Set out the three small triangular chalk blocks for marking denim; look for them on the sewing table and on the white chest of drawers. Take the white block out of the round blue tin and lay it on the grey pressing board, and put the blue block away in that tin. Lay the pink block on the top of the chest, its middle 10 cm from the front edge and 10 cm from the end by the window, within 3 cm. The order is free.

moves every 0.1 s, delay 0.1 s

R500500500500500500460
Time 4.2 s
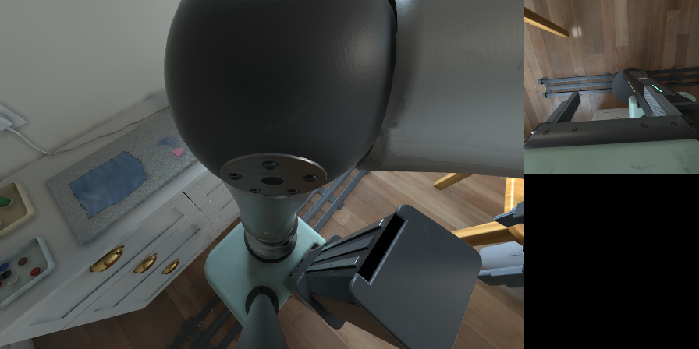C562 R593584257507599493431499428110e499516267

R503502508500498499460
R508505521499496499463
R512508535499494498500
R516510545499492497500
R517510550499490497500
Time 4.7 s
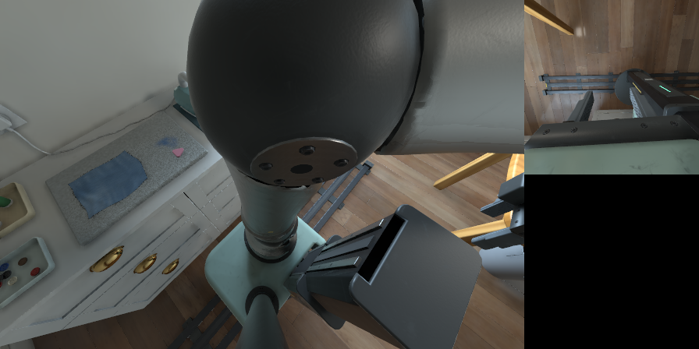C562 R597586269510599492436500423062e501516269

R519511551499490497500
R518511551499490496500
R518511551499490496500
R518511551499490496500
R518511551499490497500
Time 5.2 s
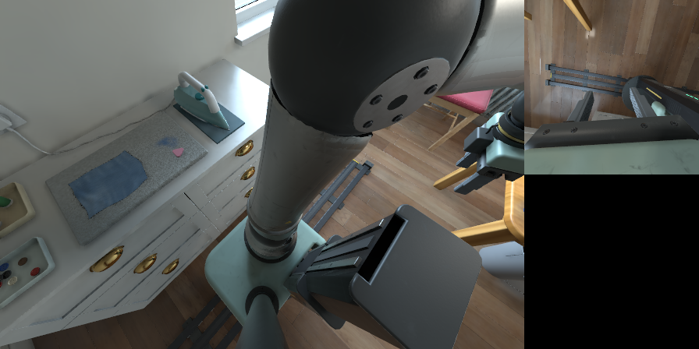C562 R608593297518598492452501412062e511516277

R518511551499491497500
R519511551499490496500
R518510551499490496500
R518510551499490496500
R518511551499490496500e522510526
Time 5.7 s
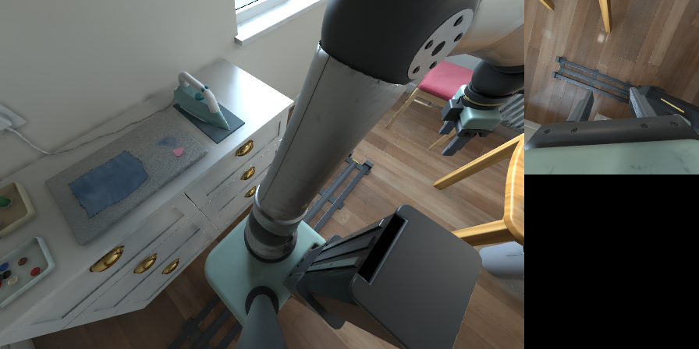C562 R618599326525597493470501405062e523519292

R518511550499491497500
R516510544499492497500
R513508537499493497500
R508504522500495498500
R503502509
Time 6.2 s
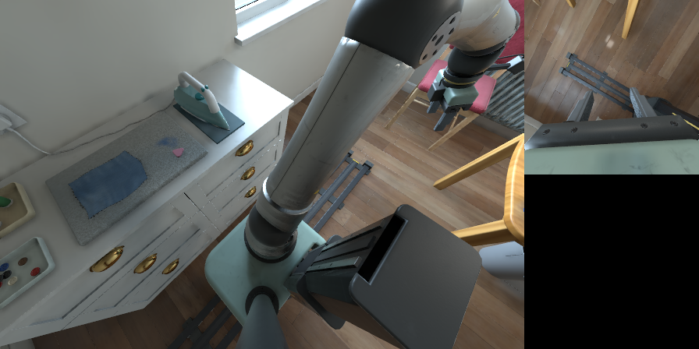C562 R626604349531595495484500401062e534525306

hold
hold
hold
B500499499
B500496496
B500491491
